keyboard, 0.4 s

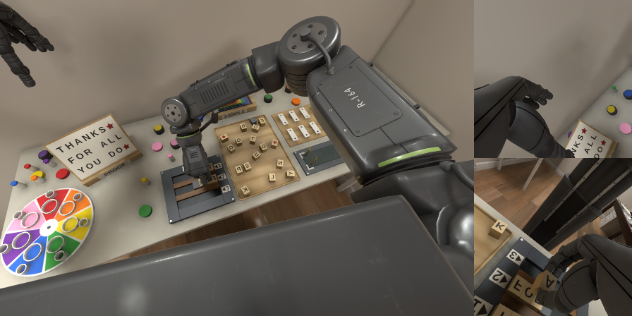R -93 503 220, 1 100 0, 28 -1 -96, 22, tips 13 22 104, 20 56 105, 6 56 105, -8 34 48, -18 35 43. L -345 197 296, 0 100 0, 22 0 -98, 81, tips 13 10 103, 18 -89 104, 3 -90 105, -11 -90 102, -24 -88 86. Base. Head -13 61. Camera 590, 0 88 48, 100 0 0

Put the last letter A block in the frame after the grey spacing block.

R> a43 f21 s14 q2 x15 ring 0 1 -1
